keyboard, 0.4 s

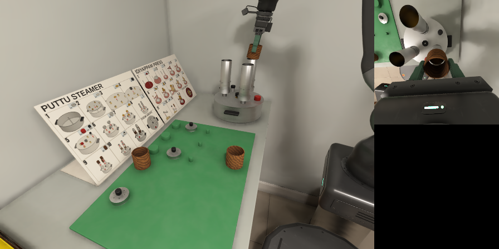R 321 145 950, -13 99 5, 40 0 92, 59. Base. Camera 468, -2 50 86, 100 4 0

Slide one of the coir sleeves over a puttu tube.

> a6 f6 w3 k1 l3 x10
